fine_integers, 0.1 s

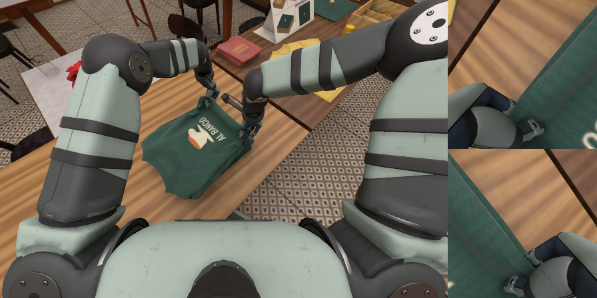R 430 -71 892, -34 35 -87, 60 -64 -49, 2, tips 13 30 106, 18 46 106, 6 45 107, -11 36 101. L 575 66 896, -34 36 -87, -58 64 50, 0, tips 22 -34 105, 18 -47 107, 4 -41 105, -9 -36 100. Base. Head 0 63. Camera 118 0 1400, 45 0 -89, 0 -100 0
42968,-7109,89197,-24700,-9833,2607,228,1340,3047,10569,1796,4561,10636,599,4509,10690,-1061,3627,10107,57515,6572,89552,10334,-26701,-7085,0,2243,-3416,10475,1783,-4735,10679,426,-4084,10459,-909,-3553,10001,0,0,0,-15,10997

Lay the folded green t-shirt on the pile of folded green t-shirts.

43461,-7706,88748,-24473,-9739,2732,0,1910,7276,7995,1540,2067,9316,390,3046,9879,-967,3316,9910,58043,5956,89090,10260,-26528,-7395,0,1853,-7193,7991,1511,-2067,9312,441,-3043,9781,-906,-3532,9989,11,-14,1,-16,10995
